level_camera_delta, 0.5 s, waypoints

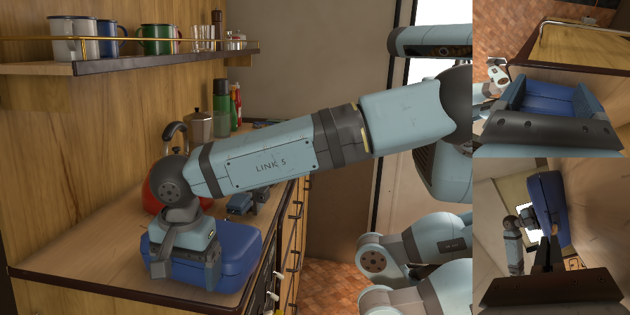R -3 355 774, -43 13 -89, 11 99 9, 3. L -82 363 537, 5 99 13, -94 0 34, 80. Camera 1212, 0 29 96, 100 0 0

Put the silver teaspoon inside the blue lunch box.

R498499501500500500497 L500500500500500500499
